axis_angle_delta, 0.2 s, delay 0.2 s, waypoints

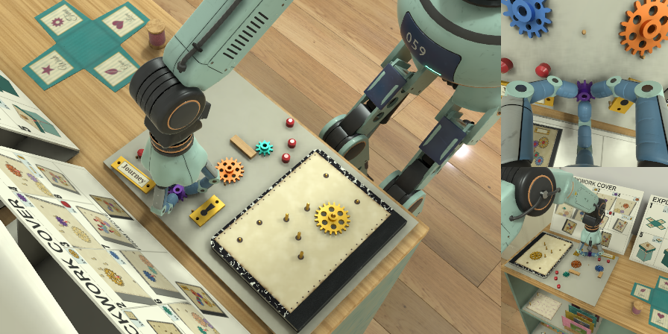R 613 -2 812, 1 0 -100, 3 100 0, 19, tips 0 -18 132, 15 9 132, -15 9 133. Camera 839 442 1713, -33 -39 -86, -80 60 3

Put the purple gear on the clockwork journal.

position: 0.0 0.0 0.0; gripper: 1.0; thumb: 0.0 0.5 0.0; index: -0.4 -0.2 0.0; middle: 0.3 -0.2 0.0
